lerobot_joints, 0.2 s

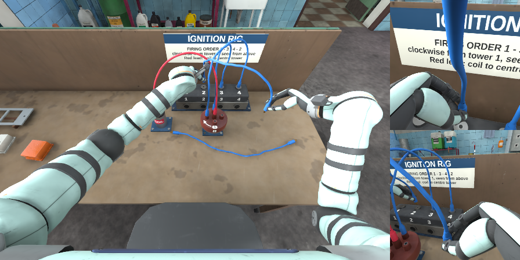R joints 16 23 19 121 87 -102 68, 466 -251 195, 10 73 -68, 99 -15 0, 7, tips 13 28 104, 19 49 107, 4 48 104. L joints 56 12 -37 73 25 -66 119, 660 -33 152, 36 -64 -68, -87 -49 0, 7, tips 12 -29 105, 19 -49 106, 4 -48 106. Torso joints 272. Base. Head 0 52. Camera 117 -1 586, 54 0 -84, 0 -100 0
{"right_j1.pos": 15.8, "right_j2.pos": 22.5, "right_j3.pos": 19.0, "right_j4.pos": 120.8, "right_j5.pos": 87.2, "right_j6.pos": -101.9, "right_j7.pos": 67.8, "right_grip.pos": 9, "right_thumb_x.pos": 12.9, "right_thumb_y.pos": 28.5, "right_thumb_z.pos": 104.2, "right_index_x.pos": 18.6, "right_index_y.pos": 48.8, "right_index_z.pos": 106.7, "right_middle_x.pos": 3.6, "right_middle_y.pos": 47.6, "right_middle_z.pos": 104.4, "left_j1.pos": 56.3, "left_j2.pos": 11.8, "left_j3.pos": -37.4, "left_j4.pos": 72.5, "left_j5.pos": 24.8, "left_j6.pos": -65.8, "left_j7.pos": 119.1, "left_grip.pos": 9, "left_thumb_x.pos": 11.9, "left_thumb_y.pos": -28.9, "left_thumb_z.pos": 104.8, "left_index_x.pos": 18.5, "left_index_y.pos": -49.0, "left_index_z.pos": 106.1, "left_middle_x.pos": 3.8, "left_middle_y.pos": -48.0, "left_middle_z.pos": 105.6, "t1.pos": 272.5, "forward.pos": 0.0, "left.pos": 0.0, "turn_left.pos": 0.0, "pan.pos": 0.0, "tilt.pos": 51.7}

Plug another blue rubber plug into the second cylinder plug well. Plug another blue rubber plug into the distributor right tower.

{"right_j1.pos": 15.7, "right_j2.pos": 22.4, "right_j3.pos": 19.0, "right_j4.pos": 120.8, "right_j5.pos": 87.1, "right_j6.pos": -101.9, "right_j7.pos": 67.8, "right_grip.pos": 0, "right_thumb_x.pos": 15.0, "right_thumb_y.pos": 45.4, "right_thumb_z.pos": 98.3, "right_index_x.pos": 16.6, "right_index_y.pos": 36.6, "right_index_z.pos": 101.3, "right_middle_x.pos": 3.9, "right_middle_y.pos": 41.9, "right_middle_z.pos": 101.5, "left_j1.pos": 56.5, "left_j2.pos": 11.7, "left_j3.pos": -37.7, "left_j4.pos": 71.6, "left_j5.pos": 24.6, "left_j6.pos": -64.8, "left_j7.pos": 119.4, "left_grip.pos": 0, "left_thumb_x.pos": 15.9, "left_thumb_y.pos": -46.7, "left_thumb_z.pos": 98.7, "left_index_x.pos": 16.9, "left_index_y.pos": -35.3, "left_index_z.pos": 100.5, "left_middle_x.pos": 4.1, "left_middle_y.pos": -42.3, "left_middle_z.pos": 102.9, "t1.pos": 272.5, "forward.pos": 0.1, "left.pos": 0.1, "turn_left.pos": 0.0, "pan.pos": -0.1, "tilt.pos": 51.6}
